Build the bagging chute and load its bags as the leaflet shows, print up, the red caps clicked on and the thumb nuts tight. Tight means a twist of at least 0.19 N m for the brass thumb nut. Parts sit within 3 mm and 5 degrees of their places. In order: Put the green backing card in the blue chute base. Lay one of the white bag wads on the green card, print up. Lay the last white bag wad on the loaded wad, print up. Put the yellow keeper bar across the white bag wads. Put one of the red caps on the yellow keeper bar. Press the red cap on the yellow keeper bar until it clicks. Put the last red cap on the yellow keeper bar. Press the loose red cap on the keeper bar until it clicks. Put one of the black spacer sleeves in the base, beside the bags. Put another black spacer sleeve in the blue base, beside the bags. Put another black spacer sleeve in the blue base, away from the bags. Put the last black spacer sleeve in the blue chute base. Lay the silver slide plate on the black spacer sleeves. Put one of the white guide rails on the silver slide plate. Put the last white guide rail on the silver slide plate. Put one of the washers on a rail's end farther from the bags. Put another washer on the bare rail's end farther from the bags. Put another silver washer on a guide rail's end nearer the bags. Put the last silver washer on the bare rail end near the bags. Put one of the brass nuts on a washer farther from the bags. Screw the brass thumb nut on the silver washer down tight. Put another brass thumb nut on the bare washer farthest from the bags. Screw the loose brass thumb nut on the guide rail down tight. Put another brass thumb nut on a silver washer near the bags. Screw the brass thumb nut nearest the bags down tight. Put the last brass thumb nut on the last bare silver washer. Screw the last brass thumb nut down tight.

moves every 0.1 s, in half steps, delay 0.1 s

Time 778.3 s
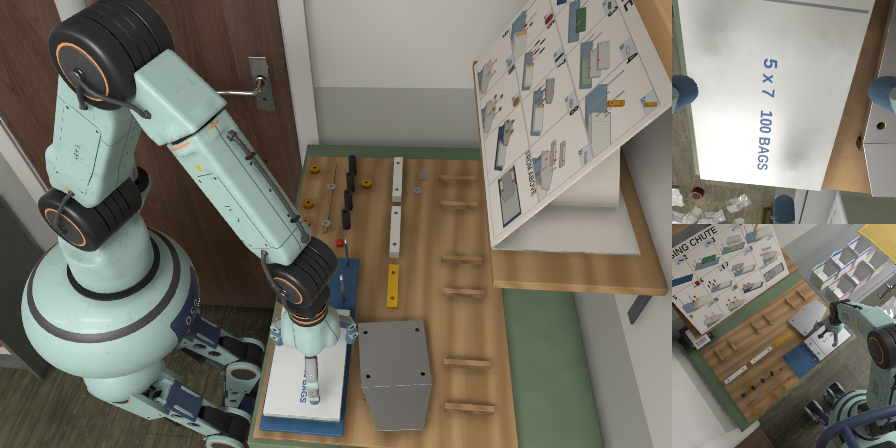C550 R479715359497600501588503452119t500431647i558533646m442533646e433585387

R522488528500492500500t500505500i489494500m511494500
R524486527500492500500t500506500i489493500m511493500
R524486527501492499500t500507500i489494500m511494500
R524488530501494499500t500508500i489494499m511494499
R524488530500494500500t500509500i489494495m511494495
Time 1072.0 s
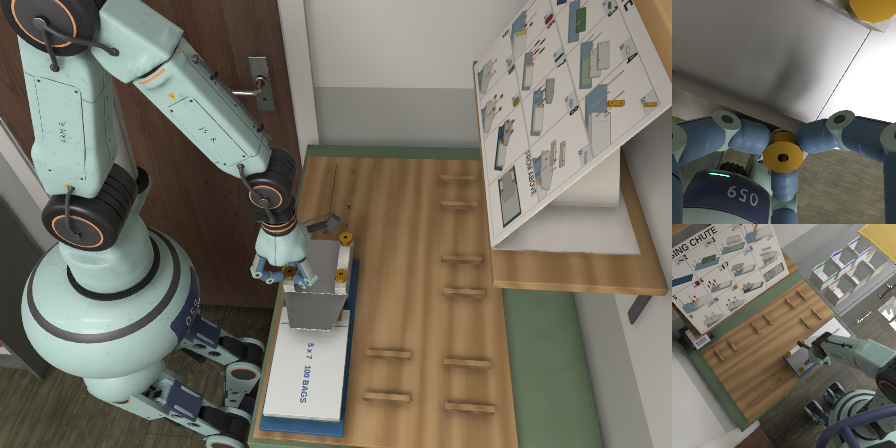C550 R466711395500600500459500409020t500482632i516508632m485509633e417576401

R500500500500616500500
R500500500500614500500i496498498m503496498
R500498500500594500500t500501499i498499499m502498499
R500500500499558501500t500499500i501500500m500501500
R501500501499498501500t500498500i502501500m498501500
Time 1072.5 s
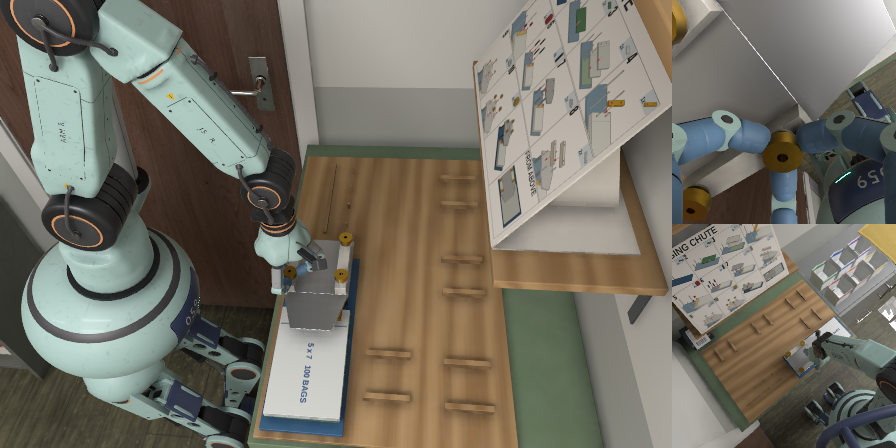C550 R466710395500600500402500482021t500481632i516508633m484509633e417576401

R501500501500436500500t500497500i502502500m498501500
R500500500500400500500t500498500
R499500499500390500500
R500500500501390499500m499501500
R500500500501388499500
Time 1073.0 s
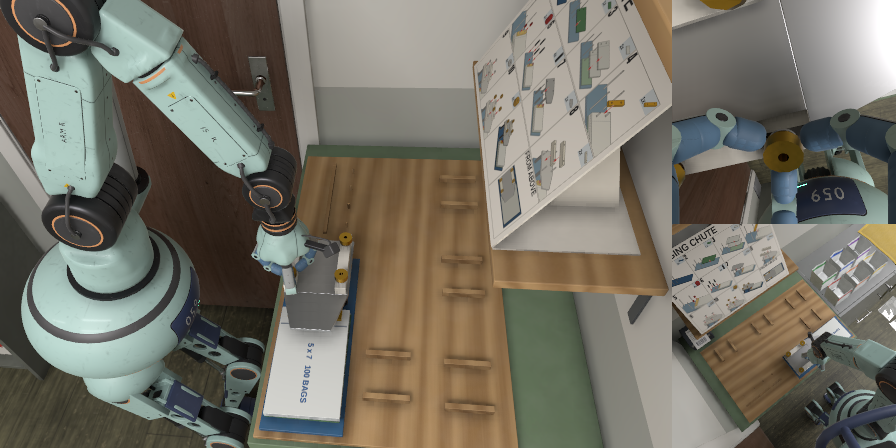C550 R466710395499600500436499423026t500478632i518510633m483510633e417576401

R500500500500388500500
R500500500500388500500
R500500500500390500500
R500500500500388500500
R500500500500390500500
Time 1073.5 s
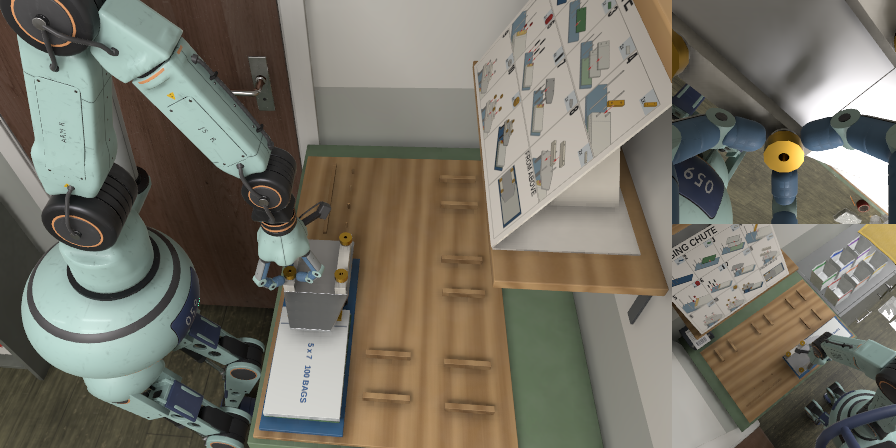C550 R466710395500600500535500406027t500478632i518510633m482511633e417576401

R500500500500388500500
R500500500500390500500
R500500500500390500500
R500500500500390500500
R500500500500388500500
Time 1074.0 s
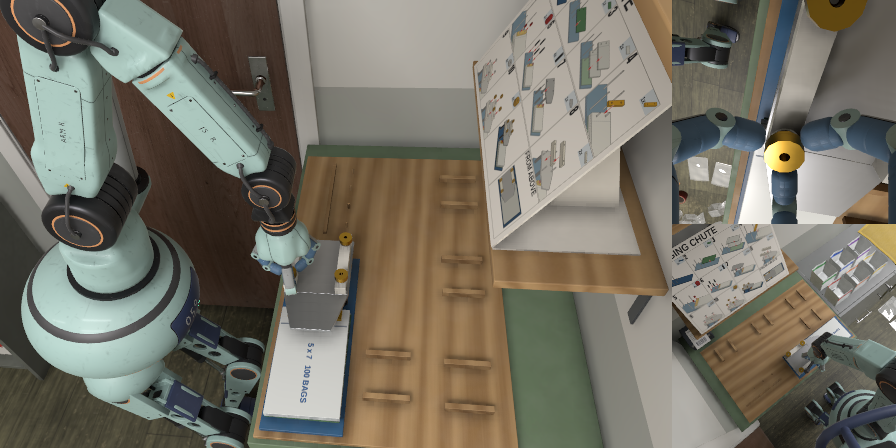C550 R466710395500600500599500484027t500478632i518510633m482511633e417576401

R500500500500390500500
R500500500500390500500
R500500500500390500500
R500500500500392500500
R500500500500388500500
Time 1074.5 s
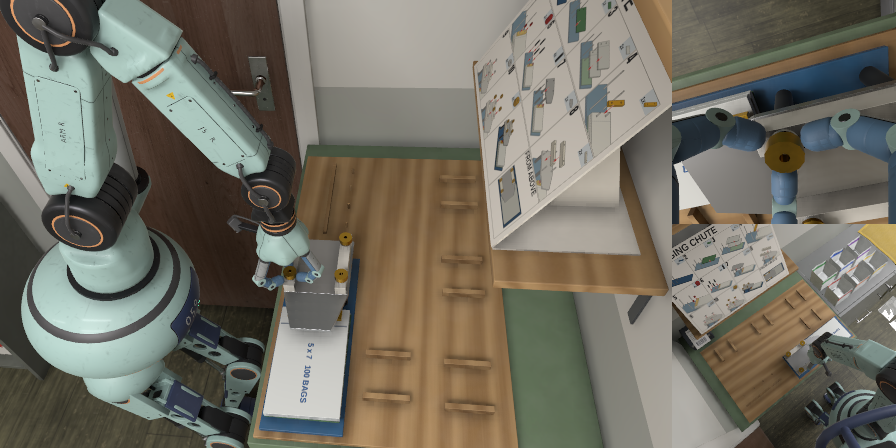C550 R466710395500600500564500577027t500478632i518510633m482511633e417576401

R500500500500388500500
R500500500500390500500
R500500500500390500500
R500500500500390500500
R500500500500390500500
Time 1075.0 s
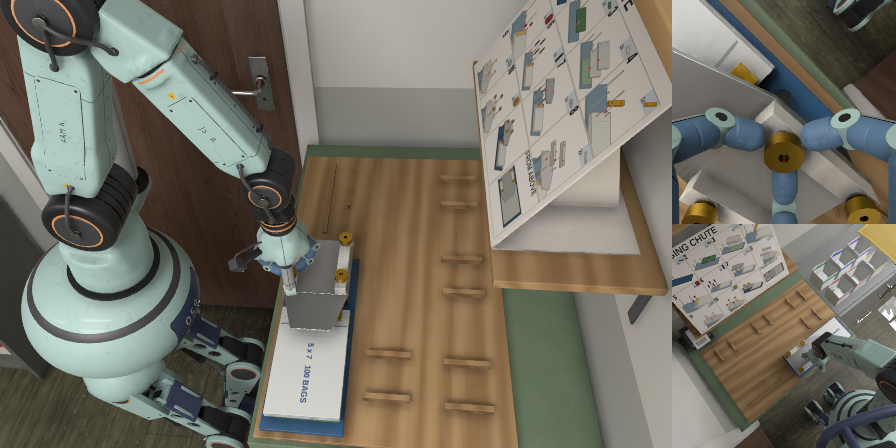C550 R466711395499600500465500594027t500478632i518510633m482511633e417576401

R500500500500390500500
R500500500500388500500t500501500i499500500m502499499
R500500500500424500500t500505500i495498500m505497499
R500500500501474499500t500505500
R500500500501504499500t500505500i496497500m504497500
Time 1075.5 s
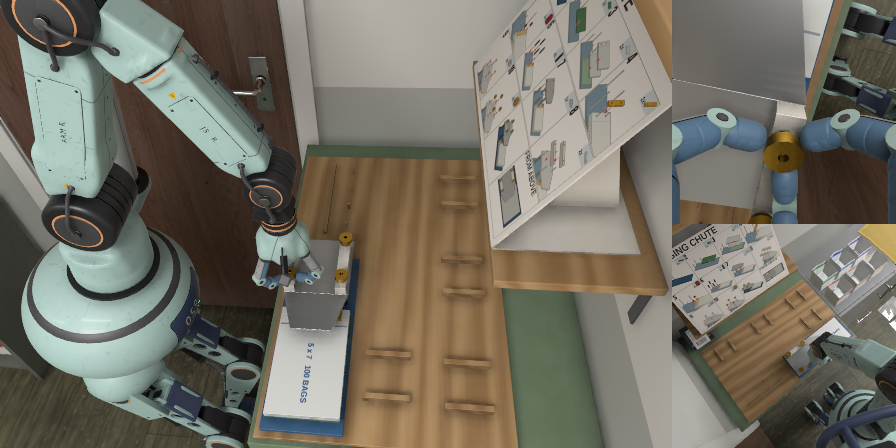C550 R466711395499600500406499535022t500481633i516510633m484510633e417576401

Rt500500499i498499498m502499498
Rt500502497i496497496m504497496
Ri495498496m505497496
Rt500503498i496498497m504497497
R500498500500530500500t500505497i492496495m508495495
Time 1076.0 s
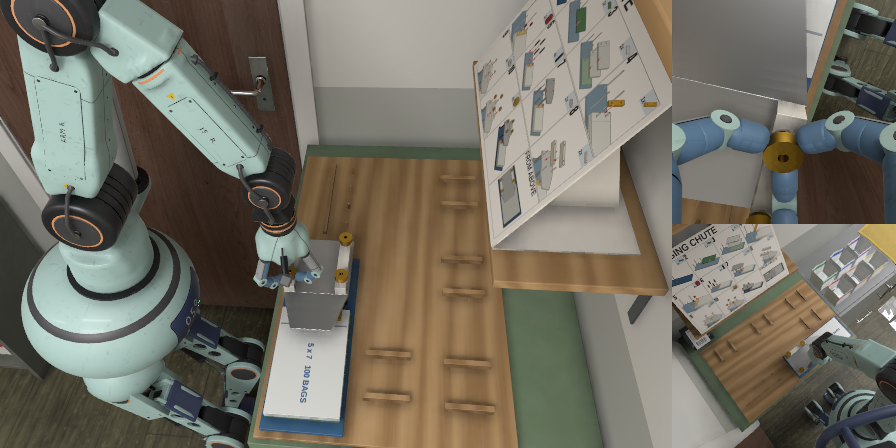C550 R466711395500600500407500538020t500481632i515508632m485509632e417576401

R500498500497578500500t500508495i489494492m512493492
R500498500497606500500t500509495i488494492
R501498499500614500500m512492491
R501498499501616499500t500510494i485494490m513491490
R500498500500616500500t500510494i484493489m515489489
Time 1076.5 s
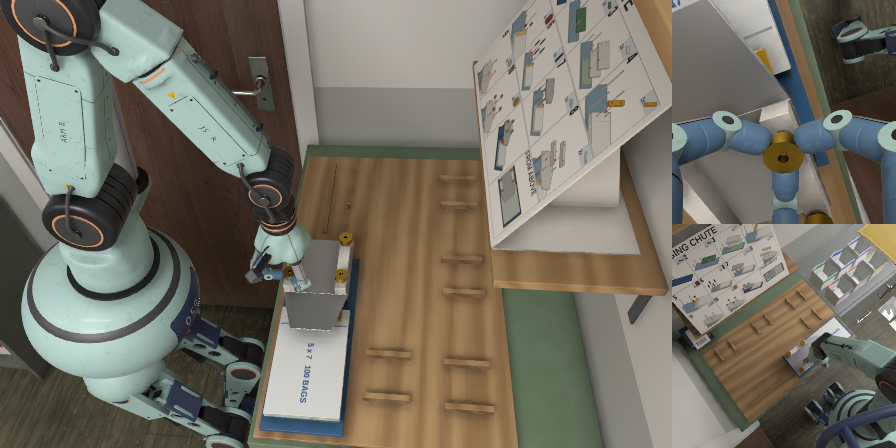C550 R466711395500600499464500593018t500483631i515507632m486510632e417576401

R500498500500614500500t500511493i483493488m515489487
R501498499500616500500
R501498499500606500500
R501498499500594500500
R501498499500586500500
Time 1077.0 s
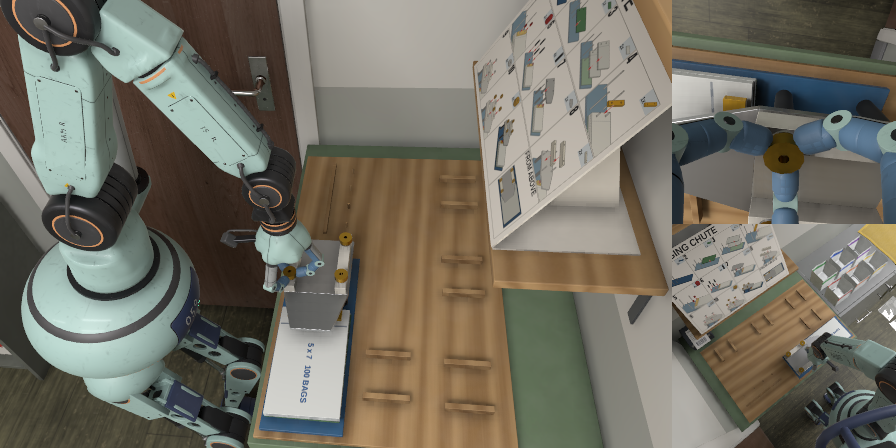C550 R466711396500600499562501578018t500483631i515507632m486509632e417576401

R500498500500584500500
R500498500501576499500
R500498497501564499500
R500498497500558500500t500509495i485496491m513490490
R500498500500556500500t500510494i483495489m514489489
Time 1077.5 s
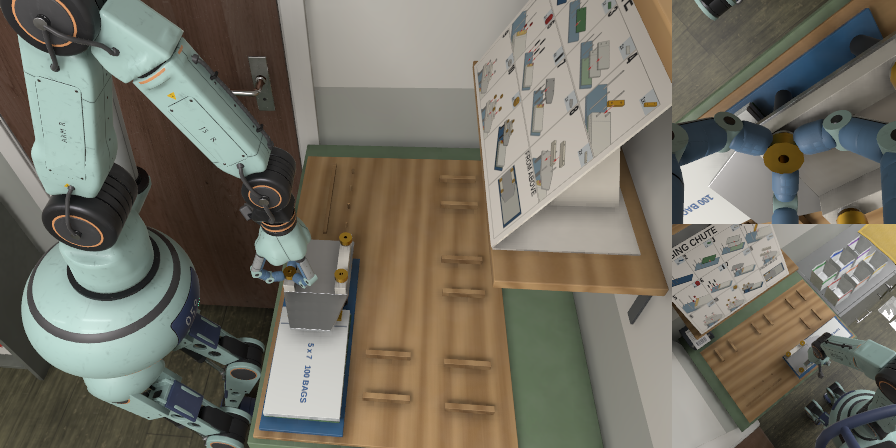C550 R466711396500600499598500520018t500483631i515507632m486509632e417576401

R499498499500556500500t500511493i483494488m515488488
R500498497500554500500
R500498497500554500500t500509494i484495490m514489489
R499498499500554500500t500511493i483494488m515489487
R499498499500556500500
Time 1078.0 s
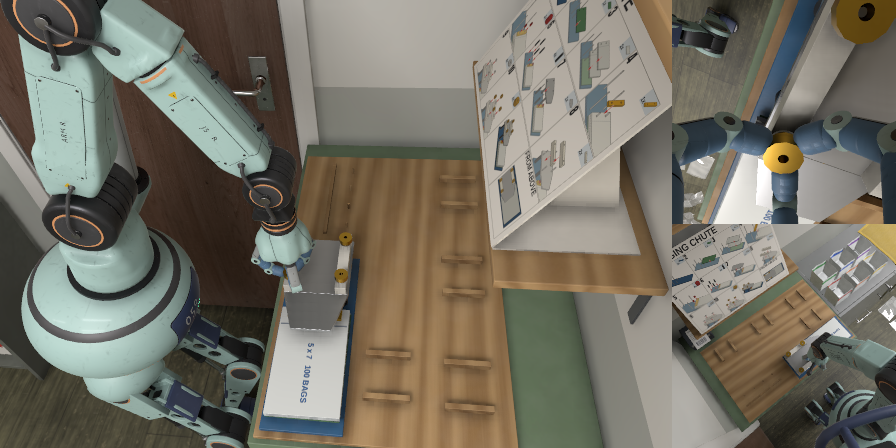C550 R466711396500600499595500468018t500483631i515507632m486509632e417576401

R499498499501556499500
R499498499501554499500
R499498499500554500500
R499498499500556500500
R499498499500556500500
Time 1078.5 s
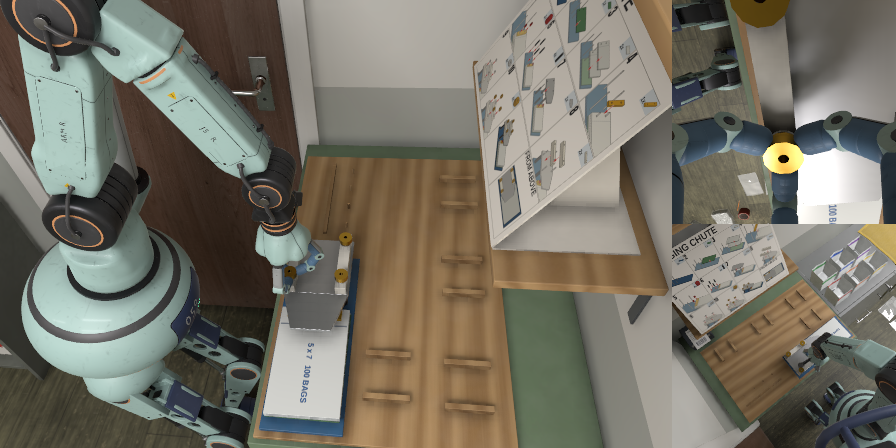C550 R466711396500600499566499425018t500483631i514508632m486509632e417576401

R499498499500554500500
R499498499500554500500
R499498499500556500500
R499498499500556500500i482496488m515488487
R499498499500556500500
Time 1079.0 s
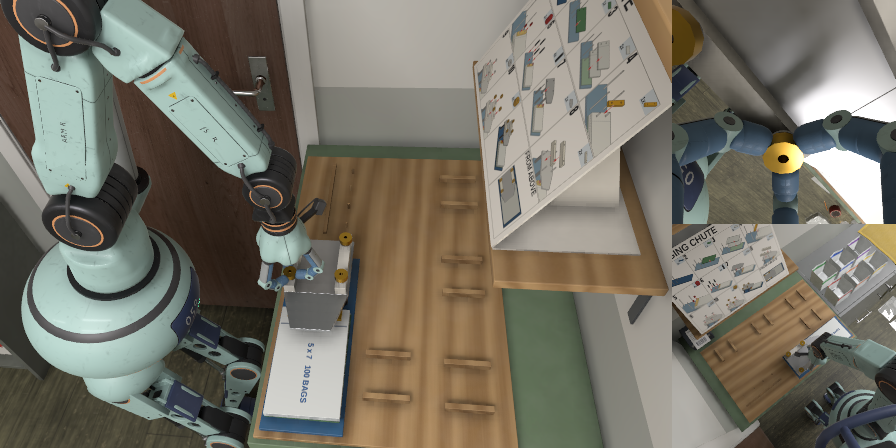C550 R466711395500600499520499402018t500483631i515507632m486509632e417576401

R499498499500556500500
R499498499500556500500
R497498500500554500500
R497498500500546500500
R497498500500532500500t500510493i480499488m513485487
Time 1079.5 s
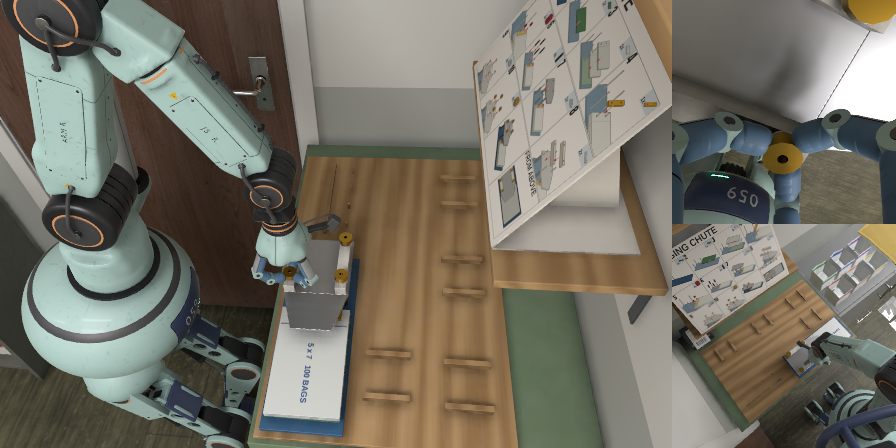C550 R466711395500600499470499405018t500483631i515506632m487511632e418576401

R497498500500522500500
R499498501500520500500
R499498501500520500500
R500498500500518500500t500511493i485493490m511484488
R500498500500518500500
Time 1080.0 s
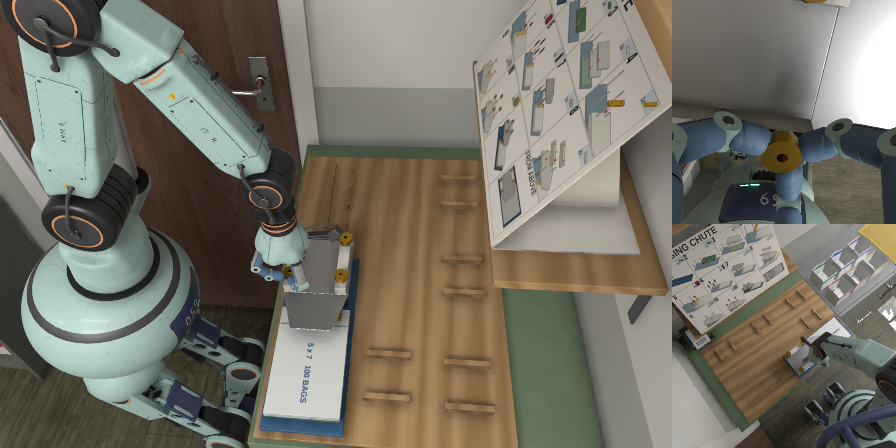C550 R466711395500600499451499413017t500482632i511511631m488511631e417576401

R500498503500520500500
R500498503500520500500i487492490m510483488
R501498501500520500500
R501498501500520500500
R500500500500500500500
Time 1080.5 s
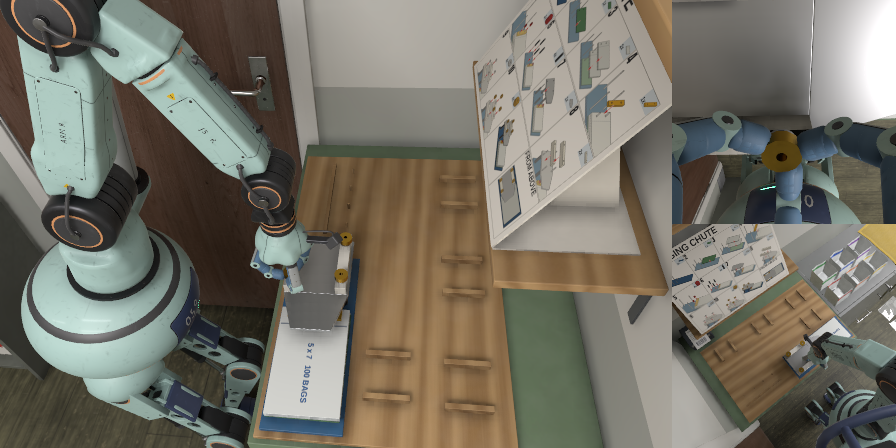C550 R466711395500600500436500423017t500482632i512510631m489510631e417576401

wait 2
Rt500512492i487492490m509483488
hold
Ri488492491m510485489
Rt500506496i494496496m506494495
Rt500500501i499500500m501500500
Rt500498500i502501500m498501500
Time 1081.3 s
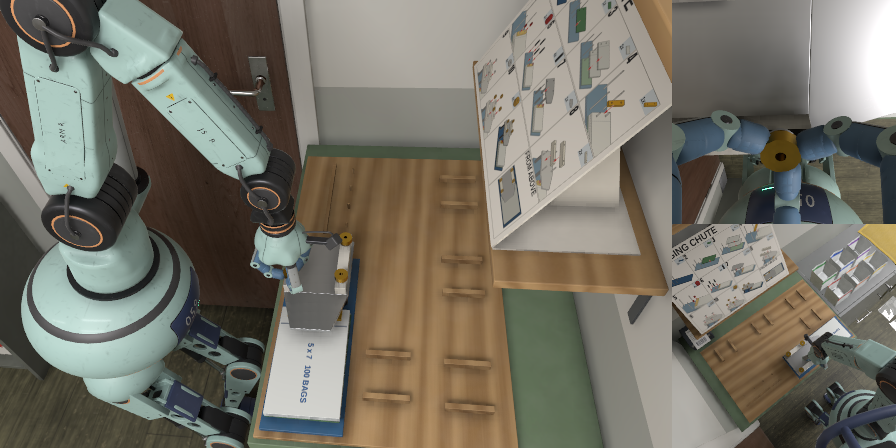C550 R466711395500600500438500421018t500481632i512510631m489510631e417576401

R501500501t500496500i503502500m496501500
Rt500496499m496501499
Ri502502500
Rt500500499i501501500
Rt500501500i502501500m497500500
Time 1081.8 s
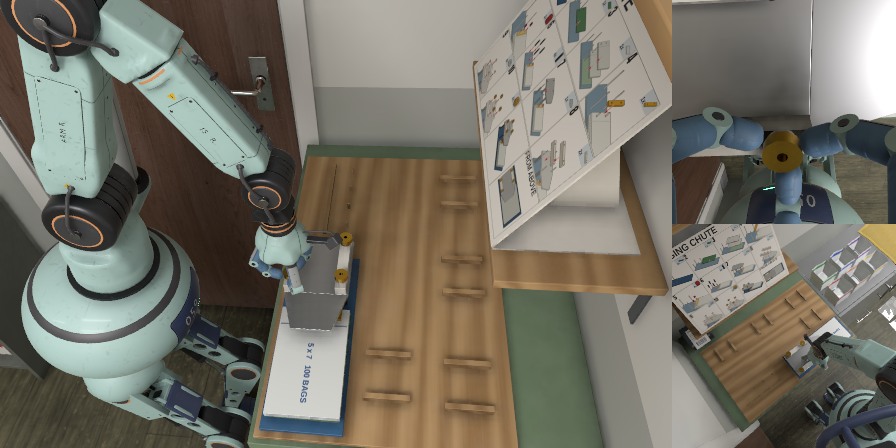C550 R466711395500600500438500422027t500476631i516512632m484512631e417576401

R500490500t500491502i512505502m488504502
R501472501i512504502m488504503
R511450509t500492502
R521432519i505501501
R528424523
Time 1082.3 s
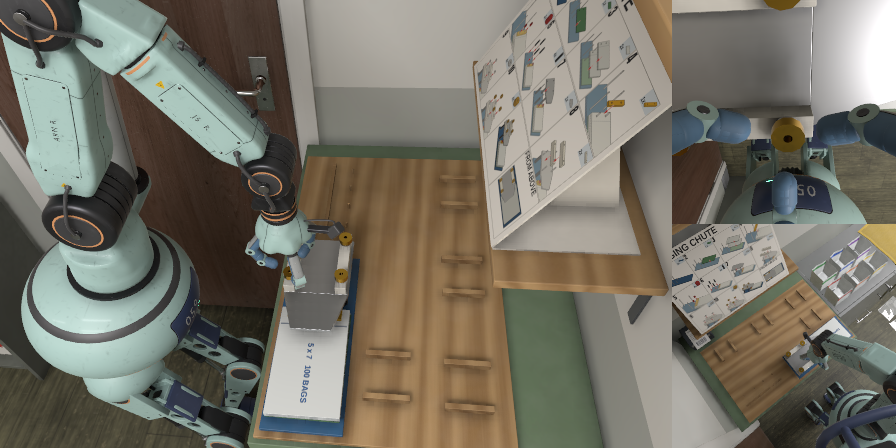C550 R469701397500600499438500422048t500467634i527516633m472516634e409574402

R530424524
R525438520
R520454514
R510476507
R503492503
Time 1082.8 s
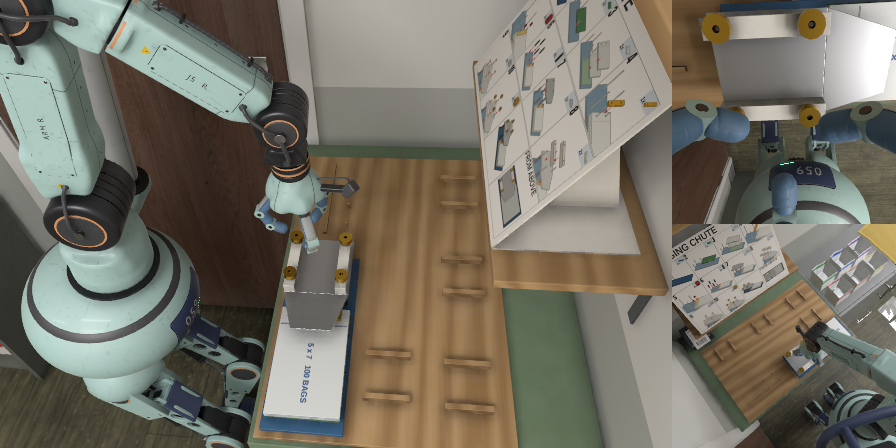C550 R474686402500600499438499422049t500467634i528516634m472516634e403573403

hold
hold
hold
hold
hold
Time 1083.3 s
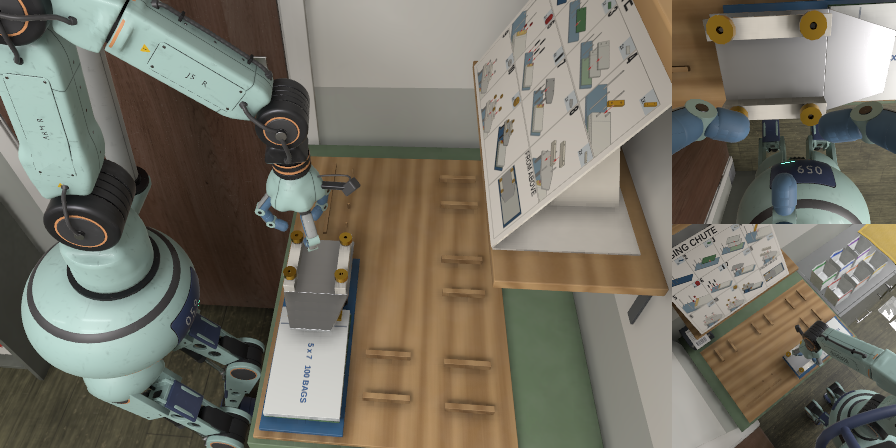C550 R474686402500600499438499422049t500467634i528516634m472516634e403573403

hold
hold
hold
hold
hold
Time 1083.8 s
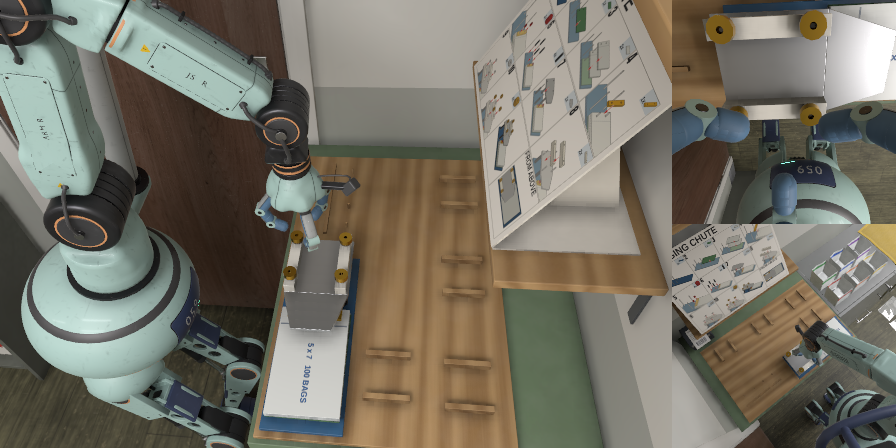C550 R474686402500600499438499422049t500467634i528516634m472516634e403573403

done
